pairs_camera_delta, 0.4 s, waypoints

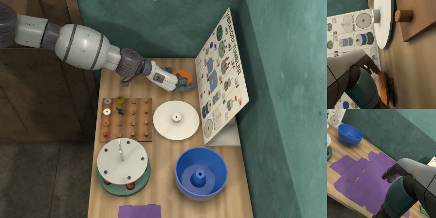R -233 411 788, -4 56 83, 100 -4 7, 119, tips 21 -14 152, 30 130 154, 6 130 154. L 66 -126 1373, 55 -19 82, -74 -57 36, 69, tips 21 3 154, 22 -119 155, 9 -54 93. Base. Camera 1098, 3 -55 -83

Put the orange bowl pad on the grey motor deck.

R: thumb thumb_x=+0 thumb_y=+0 thumb_z=+0 index index_x=+0 index_y=+0 index_z=+0 middle middle_x=+0 middle_y=+0 middle_z=+0 | L: position x=+0 y=+0 z=+0 grip=-30 thumb thumb_x=+0 thumb_y=-15 thumb_z=-1 index index_x=+0 index_y=+15 index_z=-1 middle middle_x=+0 middle_y=+0 middle_z=+0 | base forward=+0 left=+0 turn_left=+0.0
